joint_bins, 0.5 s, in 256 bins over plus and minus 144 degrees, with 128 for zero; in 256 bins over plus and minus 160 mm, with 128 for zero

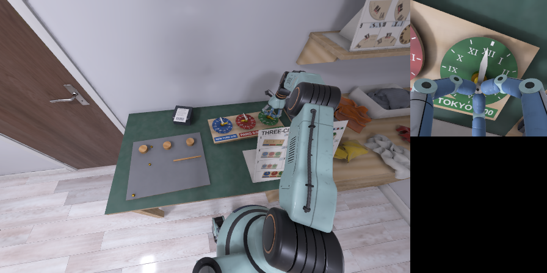R joints 26 62 51 3 62 70, 602 -300 74, 0 0 -100, -13 -99 0, 9, tips 0 -13 132, 11 6 133, -9 6 132. Torso joints 313. Base. Head -7 56. Camera 40 201 733, 56 -7 -83, -13 -99 0

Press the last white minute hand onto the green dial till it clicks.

128 128 128 128 128 128 0 128 128 128 128 128 128 128 128 128 128 128 128 128 128 128
